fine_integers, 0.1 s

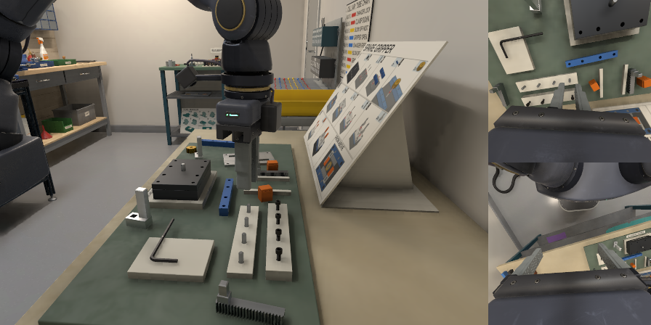R 275 -121 320, 0 0 -100, 0 100 0, 110. L 563 203 77, -1 0 -100, 3 100 0, 20. Base. Camera 693 -208 266, -29 89 -36, 95 31 -1
27492,-12129,31955,-2,-31400,12,11000,56252,20267,7740,-489,-31307,-29,1983,0,0,0

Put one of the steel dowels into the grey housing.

27439,-12118,31965,0,-31407,20,11000,56552,20249,6866,-561,-31398,-57,1983,-20,17,1
